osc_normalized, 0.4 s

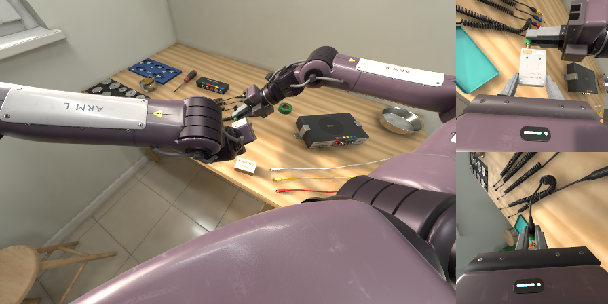R 506 -232 99, 37 59 -71, -22 -69 -69, 13. L 405 -200 107, 51 -55 -66, -28 -84 47, 54. Camera 121 -31 490, 52 -22 -82, -39 -92 0

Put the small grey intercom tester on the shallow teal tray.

[-0.072, 0.025, 0.003, 0.000, 0.000, 0.000, 1.00, 0.021, -0.006, 0.001, 0.000, 0.000, 0.000, 0.19]
